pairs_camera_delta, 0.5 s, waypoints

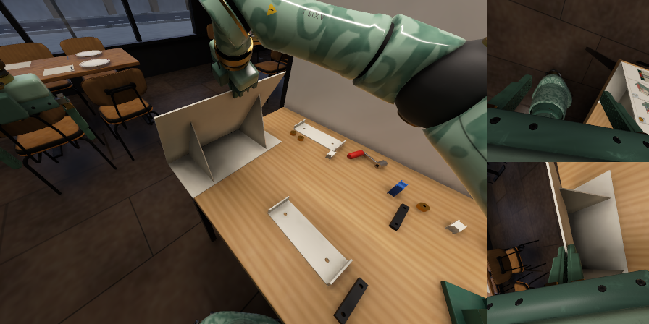R -23 -189 435, -4 13 99, 57 82 -9, 3. L -385 -32 330, 0 69 72, 70 -52 49, 110. Base. Head 5 47. Camera 444, 0 -69 -73

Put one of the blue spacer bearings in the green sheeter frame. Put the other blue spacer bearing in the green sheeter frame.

R: position x=+0 y=-1 z=-8 rotation rx=+0.5 ry=+0.4 rz=-0.3 grip=+15 | L: position x=+0 y=-51 z=-54 | base forward=+0 left=+0 turn_left=+0.0
